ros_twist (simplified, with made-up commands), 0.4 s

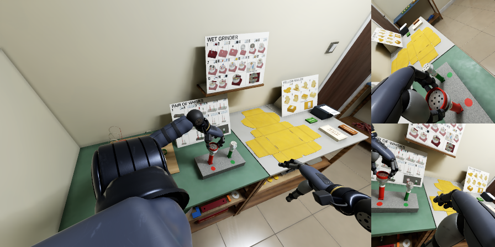R 522 110 279, -8 35 -93, 62 75 23, 96, tips 15 -12 123, 21 106 124, 4 106 125, -13 107 122, -28 104 102. L 441 411 200, 0 -3 -100, -98 22 0, 41, tips 16 -18 124, 24 -73 125, 5 -74 125, -11 -43 56, -22 -42 51. Base. Head 61 42. Camera 91 74 770, 36 65 -67, 88 -48 0

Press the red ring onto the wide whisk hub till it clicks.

right_twist: {linear: {x: 0.000, y: 0.000, z: 0.000}, angular: {x: 0.00, y: 0.00, z: 0.00}}
right_gripper: {position: 0.096}
right_thumb: {thumb_x: 0.000, thumb_y: 0.000, thumb_z: 0.000}
right_index: {index_x: 0.000, index_y: 0.000, index_z: 0.000}
right_middle: {middle_x: 0.000, middle_y: 0.000, middle_z: 0.000}
right_ring: {ring_x: 0.000, ring_y: 0.000, ring_z: 0.000}
right_little: {little_x: 0.000, little_y: 0.000, little_z: 0.000}
left_twist: {linear: {x: 0.001, y: 0.001, z: -0.044}, angular: {x: 0.00, y: 0.00, z: 0.00}}
left_gripper: {position: 0.026}
left_thumb: {thumb_x: 0.000, thumb_y: 0.000, thumb_z: 0.000}
left_index: {index_x: 0.000, index_y: 0.000, index_z: 0.000}
left_middle: {middle_x: 0.000, middle_y: 0.000, middle_z: 0.000}
left_ring: {ring_x: 0.000, ring_y: 0.000, ring_z: 0.000}
left_little: {little_x: 0.000, little_y: 0.000, little_z: 0.000}
cmd_vel: {linear: {x: 0.000, y: 0.000}, angular: {z: 0.000}}
head: {pan: 0.00, tilt: 0.00}
